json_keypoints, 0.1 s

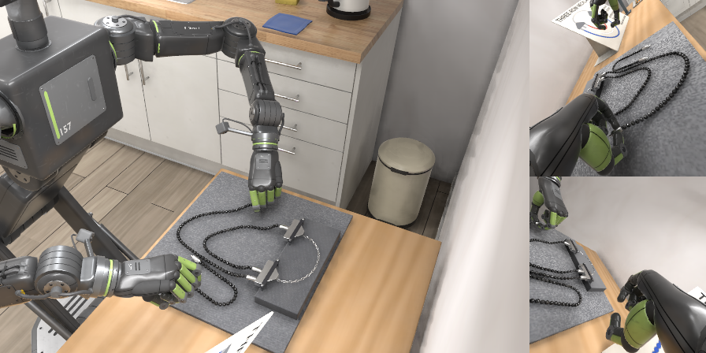R 509 -232 96, 47 22 -86, 63 60 50, 9, tips 17 29 106, 18 64 108, 6 43 74, -10 40 66, -21 39 60. L 489 105 17, 10 -11 -99, -37 92 -14, 0, tips 18 -37 105, 19 -56 107, 6 -44 65, -10 -41 58, -21 -40 53. Base. Camera 851 -666 830, -32 70 -64, 90 43 2
{"right": {"points": [452.7, -258.3, 199.0, 499.7, -241.0, 88.9, 518.1, -223.3, 103.5], "thumb": [17.5, 29.3, 106.3], "index": [17.9, 64.1, 108.0], "middle": [6.4, 43.5, 74.0], "ring": [-9.8, 40.0, 66.2], "little": [-21.4, 39.0, 59.7]}, "left": {"points": [477.8, 118.0, 135.2, 485.7, 113.8, 15.1, 493.2, 95.5, 17.9], "thumb": [17.9, -36.7, 105.3], "index": [18.6, -56.0, 107.5], "middle": [6.3, -43.5, 64.8], "ring": [-9.7, -40.5, 57.8], "little": [-21.4, -40.0, 52.5]}, "base": [0.0, 0.0, 0.000]}

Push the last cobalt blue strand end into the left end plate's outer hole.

{"right": {"points": [453.1, -258.2, 198.7, 499.8, -241.0, 88.6, 518.5, -223.1, 103.3], "thumb": [17.6, 28.9, 106.4], "index": [18.1, 64.3, 107.7], "middle": [6.4, 43.5, 74.2], "little": [-21.2, 39.0, 59.8]}, "left": {"points": [499.4, 130.8, 135.6, 506.9, 105.7, 18.0, 511.4, 87.1, 24.0], "thumb": [19.9, -50.1, 97.9], "index": [21.6, -42.3, 99.1], "middle": [6.3, -44.6, 62.8], "ring": [-9.7, -41.5, 56.8], "little": [-21.1, -40.2, 52.2]}}
